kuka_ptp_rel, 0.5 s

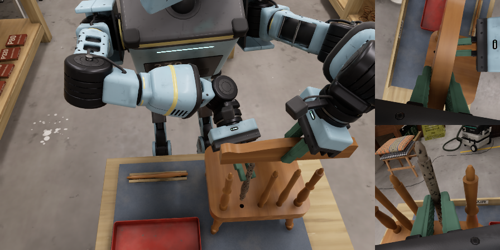R joints 140 3 -106 105 -144 81 -71, 579 82 320, 92 14 -37, 13 -99 -3, 12. L joints 139 21 -74 56 110 -106 129, 602 136 444, -3 -34 -94, -100 9 0, 20. Torso joints 355. Base. Camera 872 -94 921, -60 8 -79, 15 99 -1

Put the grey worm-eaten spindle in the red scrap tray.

R: PTP_REL {A1 -1.69, A2 6.05, A3 7.39, A4 9.23, A5 9.95, A6 10.04, A7 11.61}
R: GRIP(0.0)
L: PTP_REL {A1 -0.05, A2 -0.09, A3 -0.01, A4 -0.08, A5 -0.04, A6 0.05, A7 -0.02}
L: GRIP(0.3)
